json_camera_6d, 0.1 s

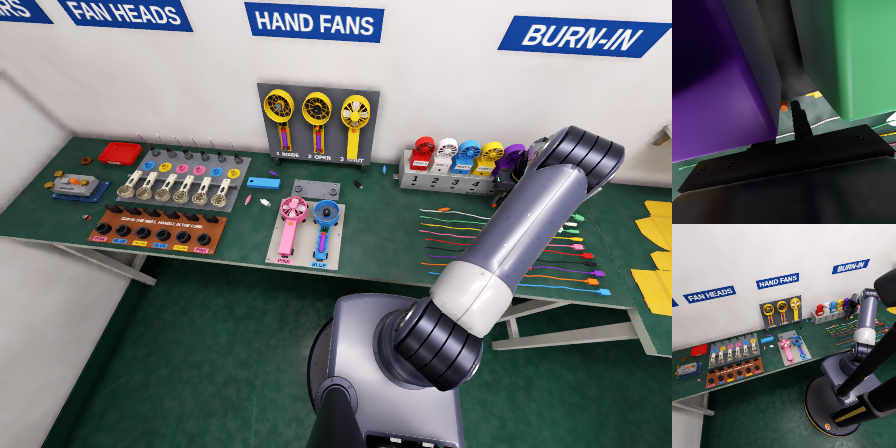R 568 -81 864, 0 50 87, 99 11 -6, 23. Base. Camera 743, 0 -49 -87
{"arm": {"position": [0.568, -0.081, 0.864], "rotation": [0.125, -0.861, 0.494, 0.992, 0.110, -0.059], "gripper": 0.023}, "base": [0.000, 0.000, 0.000]}

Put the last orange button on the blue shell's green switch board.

{"arm": {"position": [0.569, -0.075, 0.875], "rotation": [0.125, -0.861, 0.492, 0.992, 0.110, -0.060], "gripper": 0.023}, "base": [0.000, 0.000, 0.000]}
